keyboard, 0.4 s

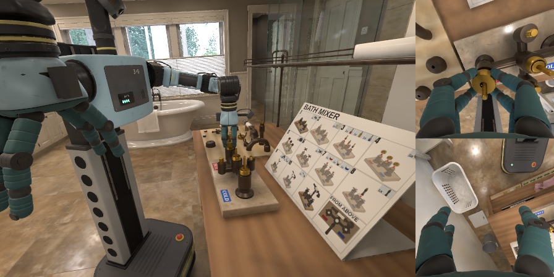R -189 112 213, 0 100 0, 29 0 96, 112, tips 19 -66 131, 19 66 131, -19 66 131, -19 -66 131. L 69 287 685, 0 100 0, -17 0 -99, 19, tips 19 16 129, 19 -19 131, -19 -19 131, -19 16 129. Base. Camera 416, -2 36 93, 100 7 0

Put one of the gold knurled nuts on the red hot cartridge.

L> d1 f1 e1 x15 thumb 1 1 1 ring 0 1 1
